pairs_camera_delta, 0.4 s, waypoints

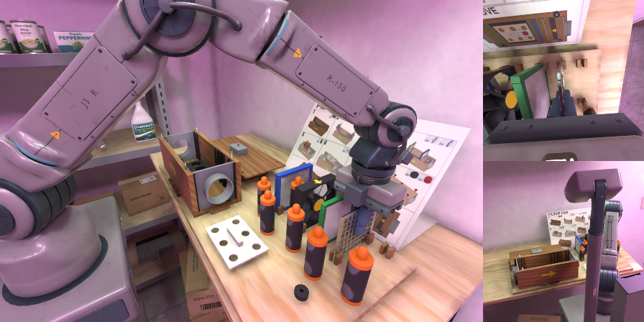R 242 139 465, 3 90 43, 50 36 -79, 3. Base. Camera 416, -4 -90 -42

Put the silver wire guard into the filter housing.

position x=-9 y=-141 z=-63 grip=-3 | base forward=+0 left=+0 turn_left=+0.0
